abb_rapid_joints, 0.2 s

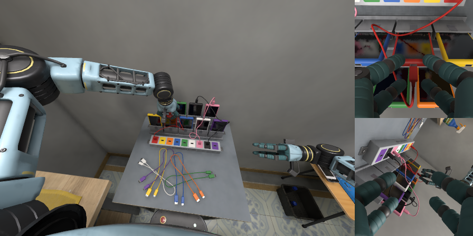R joints 22 76 -48 80 162 -80 -153, 411 -310 148, 9 97 -21, -58 22 78, 42, tips 19 -29 131, 19 29 132, -19 29 131, -19 -29 131. L joints 113 29 -119 101 87 -63 -18, 535 101 191, 33 0 -94, -1 100 0, 20, tips 19 18 131, 19 -18 131, -19 -18 131, -19 18 131. Torso joints 741. Base. Camera 132 8 620, 66 9 -75, 13 -99 0
T_ROB_R: MoveAbsJ [21.7,76.0,-47.7,79.8,162.2,-79.7,-152.5], vmax, fine, tool0;
T_ROB_R: g_MoveTo 42.3;
T_ROB_R: Set_thumb [18.6,-29.1,131.2];
T_ROB_R: Set_index [18.6,29.4,131.5];
T_ROB_R: Set_middle [-18.6,28.7,131.3];
T_ROB_R: Set_ring [-18.6,-29.1,131.0];
T_ROB_L: MoveAbsJ [113.0,29.3,-119.0,101.2,87.3,-62.7,-17.6], vmax, fine, tool0;
T_ROB_L: g_MoveTo 20.1;
T_ROB_L: Set_thumb [18.5,18.0,130.9];
T_ROB_L: Set_index [18.6,-18.3,131.2];
T_ROB_L: Set_middle [-18.6,-17.6,130.9];
T_ROB_L: Set_ring [-18.6,17.8,131.3];
Set_torso [741.5];
Set_base [0.0,0.0,0.0];

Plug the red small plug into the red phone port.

T_ROB_R: Set_thumb [18.6,-29.5,131.1];
T_ROB_R: Set_index [18.6,29.5,131.5];
T_ROB_R: Set_middle [-18.6,29.5,131.2];
T_ROB_R: Set_ring [-18.6,-29.2,130.9];
T_ROB_L: g_MoveTo 14.3;
T_ROB_L: Set_thumb [18.5,15.0,130.9];
T_ROB_L: Set_index [18.6,-15.3,131.2];
T_ROB_L: Set_middle [-18.6,1.4,123.9];
T_ROB_L: Set_ring [-18.6,-2.2,124.3];
